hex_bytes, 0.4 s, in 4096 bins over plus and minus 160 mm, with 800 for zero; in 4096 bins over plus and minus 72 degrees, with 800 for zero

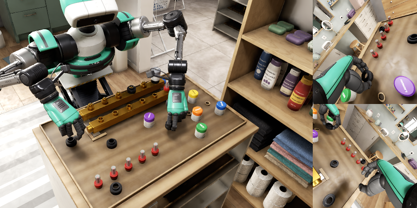R -233 685 620, 0 100 0, 84 0 -54, 28, tips 15 25 124, 24 68 125, 6 68 126, -10 40 66, -21 39 59. L 103 763 759, -1 100 -1, -4 1 100, 33, tips 15 -22 124, 24 -69 125, 6 -70 125, -10 -41 57, -22 -41 52. Base. Camera 1707, 4 66 75, 100 -6 0

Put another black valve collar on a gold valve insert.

800800800800800800B73800800800800800800800800800800800800800800800B82B056C08007FC76CD008008008008008008008008008007FB7F27F77FA7F07F1800800800
